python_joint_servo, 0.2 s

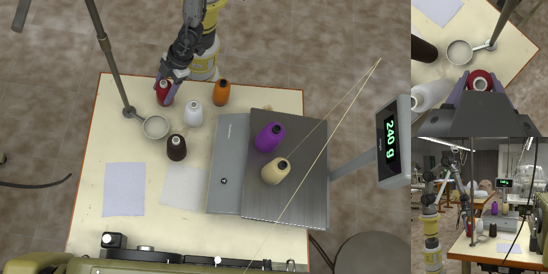R joints 0 9 37 114 -83 18 127, 378 -72 68, 29 -31 -91, -73 -68 0, 48. Camera 848 73 1013, -35 0 -94, -14 99 5
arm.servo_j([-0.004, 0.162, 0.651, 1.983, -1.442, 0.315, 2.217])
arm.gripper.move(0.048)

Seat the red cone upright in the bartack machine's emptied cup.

arm.servo_j([-0.005, 0.181, 0.508, 2.064, -1.316, 0.324, 2.086])
arm.gripper.move(0.038)
